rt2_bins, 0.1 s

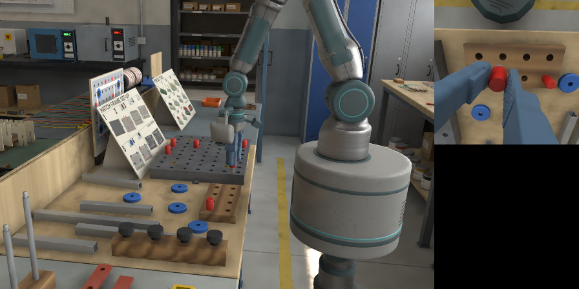R 346 131 146, 0 2 -100, -4 100 2, 22. Base. Camera -126 1266 598, 40 -86 -31, -90 -43 2

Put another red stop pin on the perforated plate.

0 135 105 128 128 128 128 220 128 128 128
